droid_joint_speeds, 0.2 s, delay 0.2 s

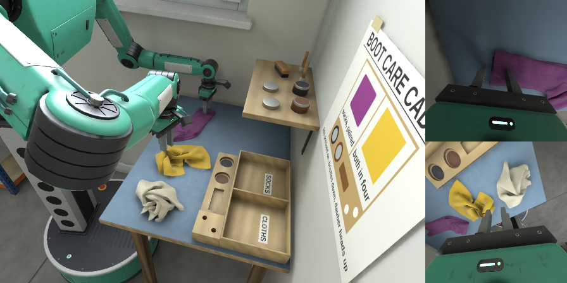R joints 77 38 -110 122 -114 73 120, 409 -135 195, 0 -1 -100, -50 -86 1, 22. L joints 8 23 -11 89 26 -91 -9, 512 339 22, 1 -4 -100, -33 -94 3, 44. Torso joints 840. Base. Camera 547 -704 731, 1 75 -66, 100 5 7

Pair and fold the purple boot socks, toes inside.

[0.00, 0.00, 0.00, 0.00, 0.00, 0.00, 0.00, 0.80, -0.01, 0.00, 0.00, -0.01, 0.00, 0.02, -0.01, 0.60, 0.000, 0.000, 0.000, 0.00]
